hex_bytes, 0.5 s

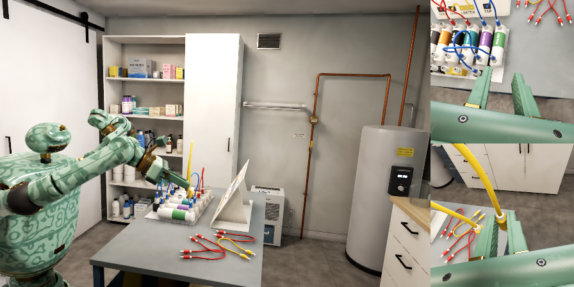R -82 274 816, 85 51 15, 19 -1 -98, 14. L -395 283 1273, 66 75 6, -26 31 -91, 28. Base. Camera 642, 1 17 98, 100 -4 0

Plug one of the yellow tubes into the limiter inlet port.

800800800800800800FFE800800800800800800BDB80D8D7800
